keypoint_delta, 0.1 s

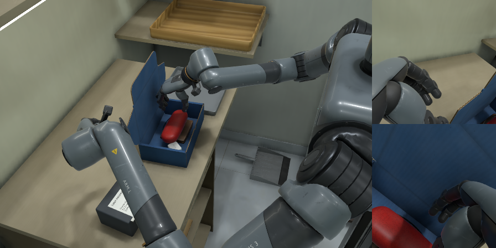R -73 759 895, 1 100 8, -96 -1 27, 55, tips 17 11 124, 27 83 125, 6 82 125, -16 83 121. L -228 634 655, 44 68 59, 83 -6 -55, 28, tips 17 -24 124, 26 -69 125, 6 -69 124, -15 -70 121. Base. Camera 880, -3 68 73, 100 4 0

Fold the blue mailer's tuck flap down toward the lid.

R512478537467501466505500455t500510500i499488500m500488500r501488500 L500500500496501502504500497t500500500i500500500m500501499r500500500 B500500500
